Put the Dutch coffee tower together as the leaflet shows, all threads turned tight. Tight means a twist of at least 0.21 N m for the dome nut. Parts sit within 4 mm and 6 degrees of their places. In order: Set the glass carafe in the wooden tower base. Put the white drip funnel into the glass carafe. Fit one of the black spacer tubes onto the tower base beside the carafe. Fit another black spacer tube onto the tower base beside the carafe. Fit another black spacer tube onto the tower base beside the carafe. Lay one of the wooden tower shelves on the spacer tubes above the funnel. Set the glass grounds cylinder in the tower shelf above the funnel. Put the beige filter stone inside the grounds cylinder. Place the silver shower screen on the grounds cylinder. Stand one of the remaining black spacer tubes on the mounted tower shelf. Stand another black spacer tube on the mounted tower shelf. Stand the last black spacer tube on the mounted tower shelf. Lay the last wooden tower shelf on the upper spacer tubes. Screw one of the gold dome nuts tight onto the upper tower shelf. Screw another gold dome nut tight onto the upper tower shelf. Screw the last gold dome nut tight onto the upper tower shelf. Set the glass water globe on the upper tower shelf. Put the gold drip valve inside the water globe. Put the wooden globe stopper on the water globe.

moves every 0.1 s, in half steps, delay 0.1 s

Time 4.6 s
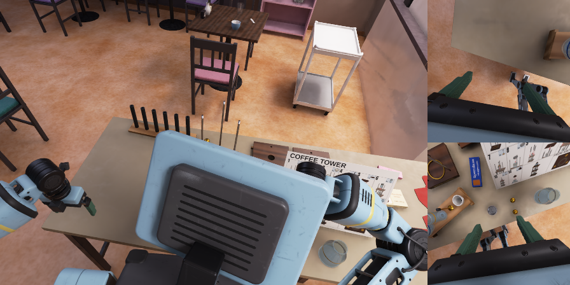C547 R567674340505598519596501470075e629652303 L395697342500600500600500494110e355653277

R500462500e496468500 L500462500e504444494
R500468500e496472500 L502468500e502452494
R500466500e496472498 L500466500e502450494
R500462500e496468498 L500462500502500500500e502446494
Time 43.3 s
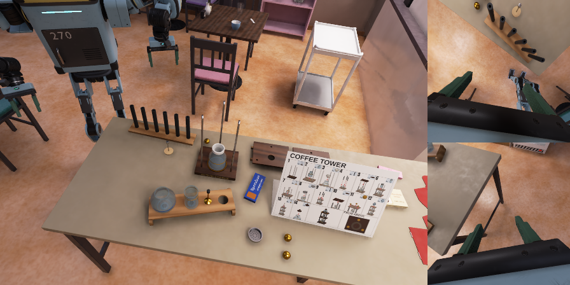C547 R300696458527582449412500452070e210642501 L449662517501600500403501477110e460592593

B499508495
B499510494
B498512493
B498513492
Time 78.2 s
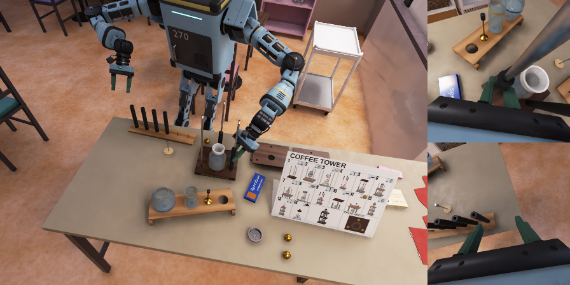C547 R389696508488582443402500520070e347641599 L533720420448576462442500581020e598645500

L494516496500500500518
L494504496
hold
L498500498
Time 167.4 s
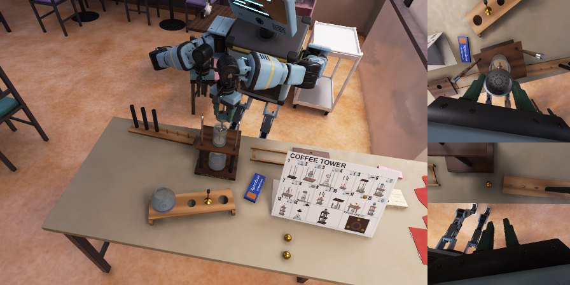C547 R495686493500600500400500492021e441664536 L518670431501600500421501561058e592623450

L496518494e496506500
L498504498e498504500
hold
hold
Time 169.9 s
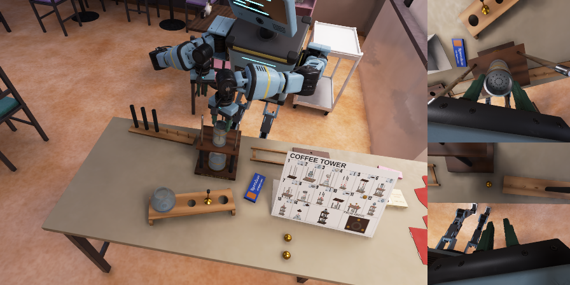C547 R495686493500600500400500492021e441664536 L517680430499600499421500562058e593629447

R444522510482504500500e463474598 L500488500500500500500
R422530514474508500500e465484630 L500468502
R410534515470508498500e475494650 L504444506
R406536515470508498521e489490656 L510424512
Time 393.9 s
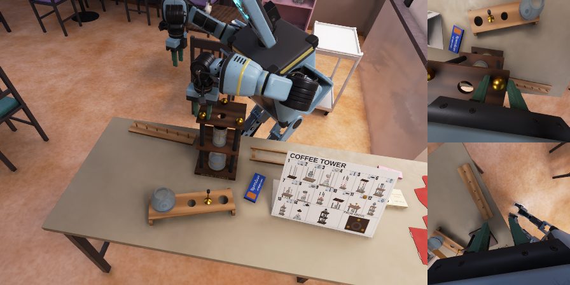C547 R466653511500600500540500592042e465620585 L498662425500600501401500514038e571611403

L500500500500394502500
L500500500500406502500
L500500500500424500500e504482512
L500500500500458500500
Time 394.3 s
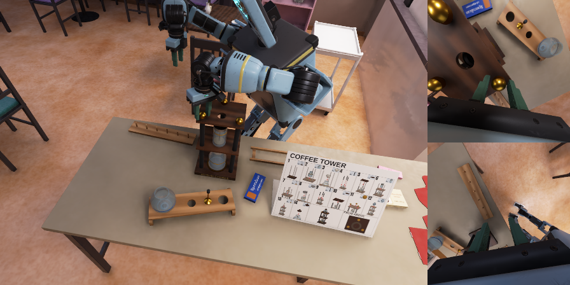C547 R466653511500600500540500592042e465620585 L498662425499600500420499439038e572607405

L500500500500486500500
hold
L500500500
L500500500500506500487
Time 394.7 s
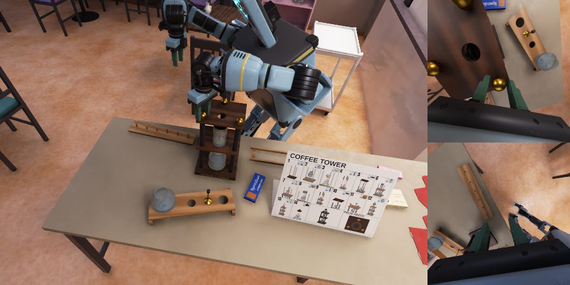C547 R466653511500600500540500592042e465620585 L498662425499600500434500425038e572605406

L500500500500532500500
L500500500500562500500
L500500500500586500500e498514490
L500500500500602500500
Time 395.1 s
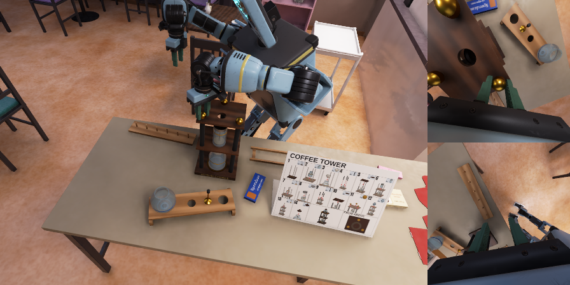C547 R466653511500600500540500592042e465620585 L498662425499600500418500443028e572607405

L500500500500606500495
L500500500500608500500e494522488
L500500500500608500500
L500500500500608500500e492520492
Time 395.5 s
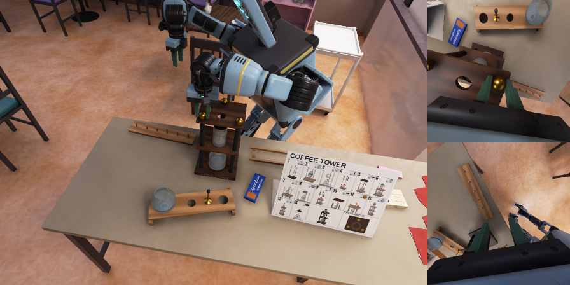C547 R466653511500600500540500592042e465620585 L498662425499600501402499520028e571611402

L500500500500608498500
L500500500500608500500e494516494
L500500500500608500500
L500500500498608500500
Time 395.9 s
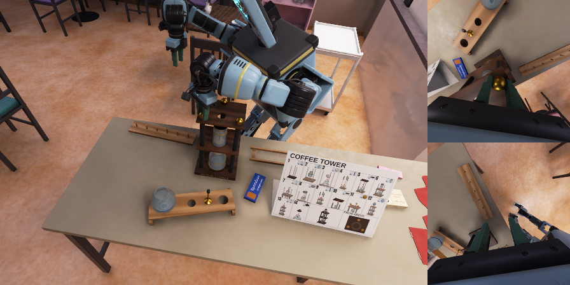C547 R466653511500600500540500592042e465620585 L498662425500600501448499585028e570616400

L500500500500608500500e494514496
L500500500500610500500
L500500500498608500500
L500500498498608500500e494516496
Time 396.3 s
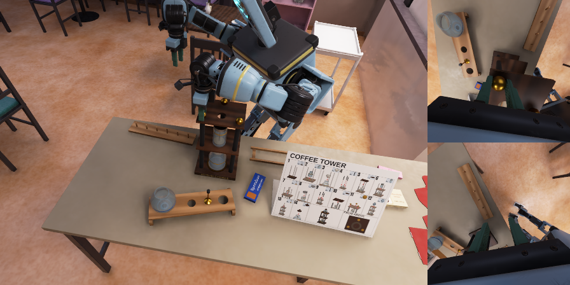C547 R466653511500600500540500592042e465620585 L498662425500600501529499596028e569620399

L500500498498608500500
L500500498498608500500e494512498
L500500498498608500500
L500500498498606500500e496510498
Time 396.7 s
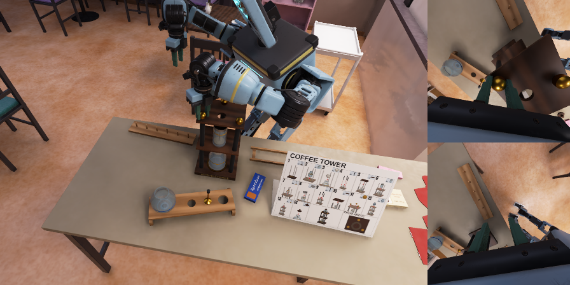C547 R466653511500600500540500592042e465620585 L498662425501600500590499544028e567623398

L500500498500594500500
L500500498500570500510
L500500498500512500500
L500500500500452500500e504490502
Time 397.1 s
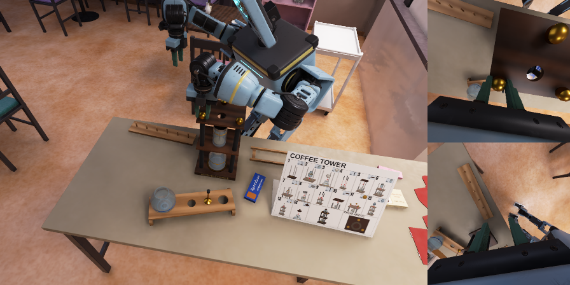C547 R466653511500600500540500592042e465620585 L498662425501600500597499477035e566626397

L500500502500416500500
L500498502500400500500
L500500502500394500500e506482504
L500500500500390500500
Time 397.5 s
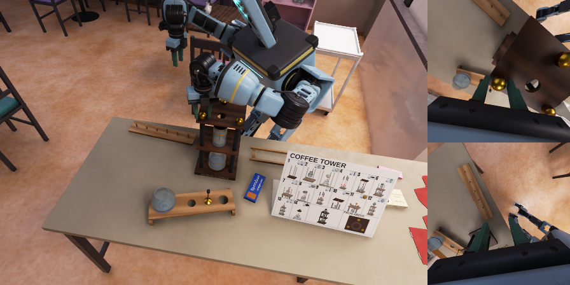C547 R466653511500600500540500592042e465620585 L498662425501600500595499530038e567624398

L500500500500392500500
L500500500500392500500e508484504
L500500500500392502500
L500500502500392502500
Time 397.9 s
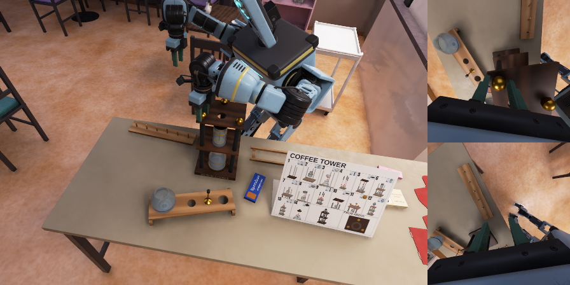C547 R466653511500600500540500592042e465620585 L498662425501600500541499591038e568620399

L500500500502392500500e506482506
L500500500502392500500
L500500500500392500500
L500500500500392500500e506480508
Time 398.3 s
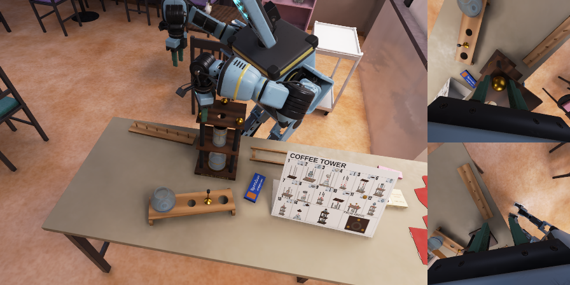C547 R466653511500600500540500592042e465620585 L498662425500600501461499592038e569617400

L500500500500392500500
L500498500500392502500e508478508
L500500500500392502500
L500500500500392500500e504478512
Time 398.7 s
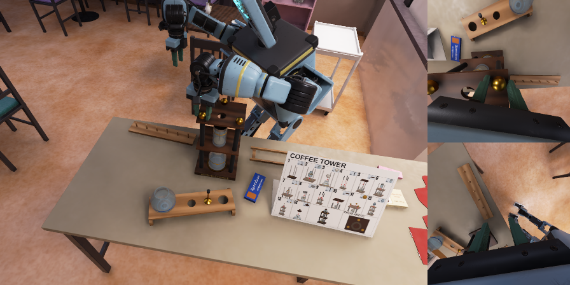C547 R466653511500600500540500592042e465620585 L498662425500600501406500533038e571612402

L500502500502392500500
L500500502500394502500e506476514
L500500500500406500500
L500498500500426500500
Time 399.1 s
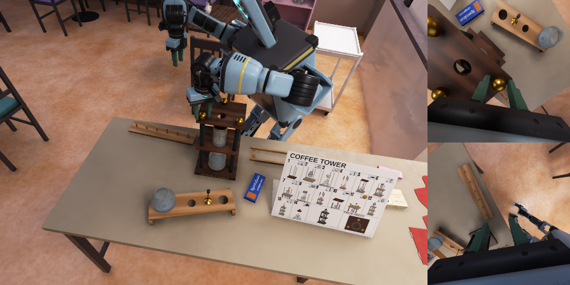C547 R466653511500600500540500592042e465620585 L498663425499600500411499453038e572608404

L500500500500458500500
L500500500500486500500
L500500500
hold
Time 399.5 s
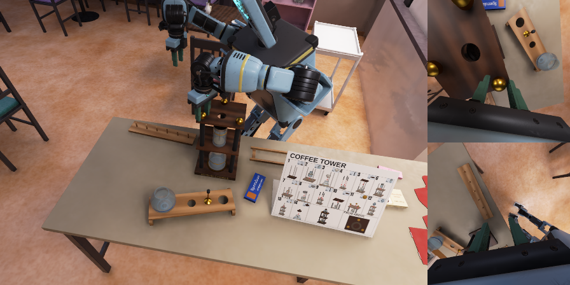C547 R466653511500600500540500592042e465620585 L498662425500600500434500425038e572606406

L500500500500506500487
L500500500500532500500e500502498
L500500500500562500500
L500500500500586500500
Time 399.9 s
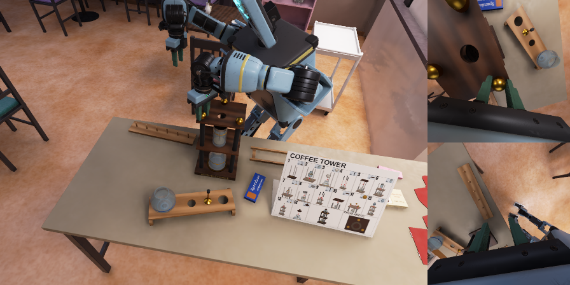C547 R466653511500600500540500592042e465620585 L498662425499600500426500433028e572606405

L500500500500600500500e496520488
L500500500500606500495
L500500500500608500500
L500500500500610500500e494520490
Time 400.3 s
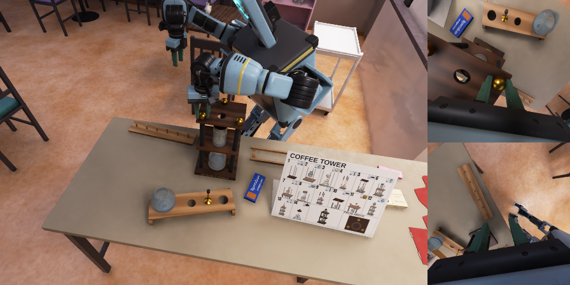C547 R466653511500600500540500592042e465620585 L498662425499600501400499499028e571611403

L500500500500608500500
L500500500500608500500e494518492
L500500500500608498500
L500500500500608498500e492516496
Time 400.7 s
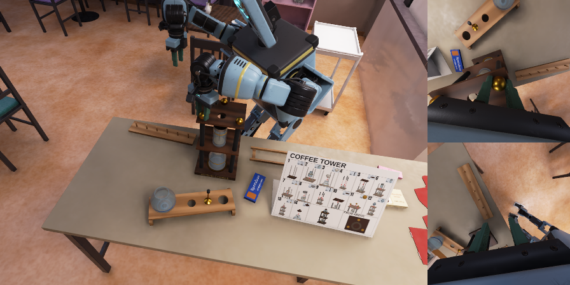C547 R466653511500600500540500592042e465620585 L498663425500600501432499573028e570615400

L500500500500608500500
L500500500500608500500
L500500498500608500500e494514496
L500500498500610500500
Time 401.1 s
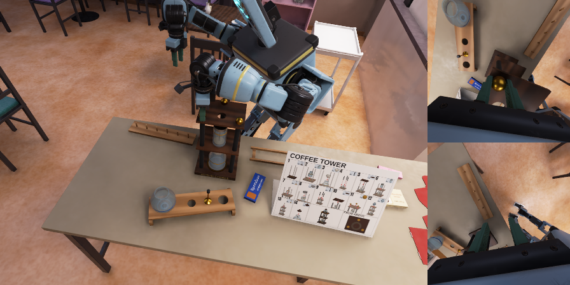C547 R466653511500600500540500592042e465620585 L498663425501600501507499600028e568620399

L500500498498608500500
L500500498498608500500e494512498
L500500498500608500500
L500500498500608500500e494512498
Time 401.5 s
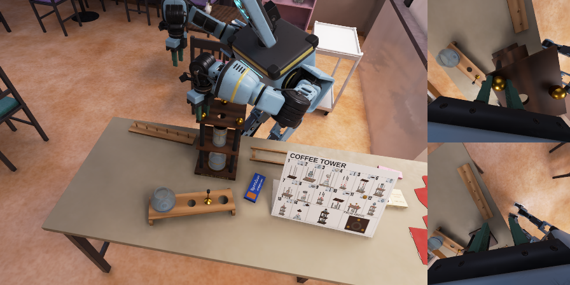C547 R466653511500600500540500592042e465620585 L498663425501600500579499561028e567623398

L500500498500606500500
L500500498498594500500
L500500498498570500510e502504498
L500500498500512500500
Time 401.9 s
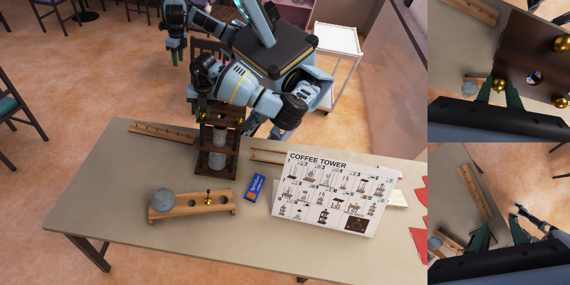C547 R466653511500600500540500592042e465620585 L498663425501600500599499488028e566626397

L500500498500452500500
L500500500500416500500
L500500502500398500500e506482504
L500500502500392500500
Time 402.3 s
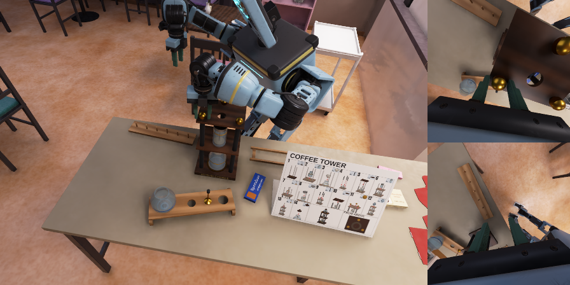C547 R466653511500600500540500592042e465620585 L498663425501600500599499511038e567625398

L500498502500392500500
L500500500500392500500e506484504
L500500500500392502500
L500500500500392502500
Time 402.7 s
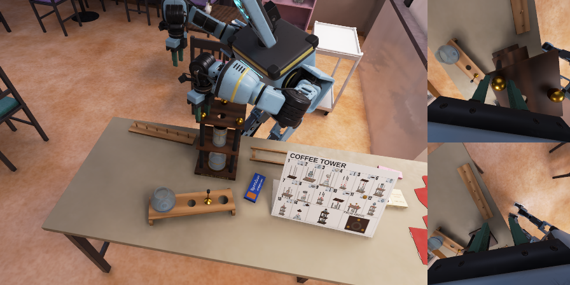C547 R466653511500600500540500592042e465620585 L498663425501600500559499580038e568621399

L500500500502392500500e508484504
L500500500502392500500
L500500502500392500500
L500500502500392500500e504480508
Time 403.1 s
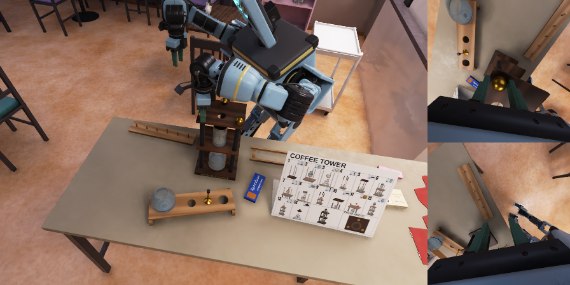C547 R466653511500600500540500592042e465620585 L498663425500600501481499598038e569618399

L500500500500392500500
L500498500500392500500e508478508
L500500500500392500500
L500500500500392502500e508478510
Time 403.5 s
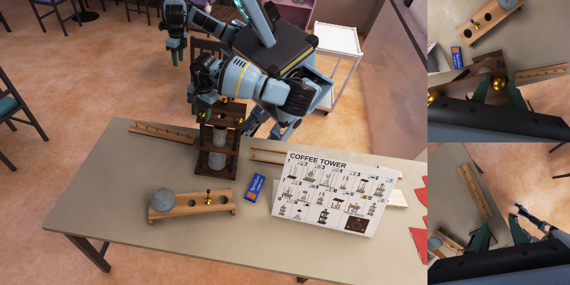C547 R466653511500600500540500592042e465620585 L498663425500600501415500552038e570614401

L500502500500392502500
L500500500500392500500e506478512
L500498500500394500500
L500500500500408502500
